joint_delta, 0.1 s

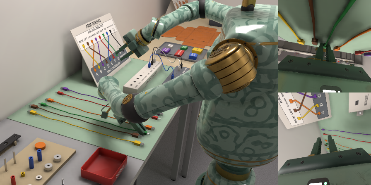R joints 97 51 -102 118 59 -78 14, 566 -217 209, 71 0 -70, -70 -1 -71, 23. L joints 57 1 -70 55 137 -139 -73, 359 13 16, -71 -2 -70, 1 -100 1, 11. Torso joints 324. Base. Camera 11 1047 729, 30 -84 -45, -92 -37 7

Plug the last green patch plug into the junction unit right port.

R491499510497502497545500 L514512489530531496527489
